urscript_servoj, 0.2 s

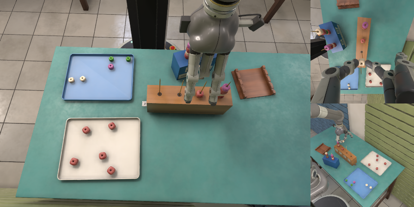R joints -45 19 -17 109 -10 58 0, 499 250 1081, 4 0 -100, 98 18 4, 15, tips 0 -21 175, 30 103 174, 0 17 177, -30 95 176. Torso joints 828. Base. Camera 797 184 1512, -36 -5 -93, -17 98 1
servoj([-0.7793, 0.3357, -0.2921, 1.9102, -0.1754, 1.0189, -0.0052])
rq_move(230)
set_thumb([0.000, -0.021, 0.175])
set_index([0.030, 0.103, 0.174])
set_middle([0.000, 0.017, 0.177])
set_ring([-0.030, 0.095, 0.176])
set_torso([0.828])
set_base([0.000, 0.000, 0.0000])

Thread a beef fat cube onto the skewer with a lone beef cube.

servoj([-0.8338, 0.3897, -0.3062, 1.8684, -0.1409, 1.0037, 0.0477])
rq_move(254)
set_thumb([0.000, -0.014, 0.173])
set_index([0.030, 0.108, 0.170])
set_middle([0.000, 0.006, 0.173])
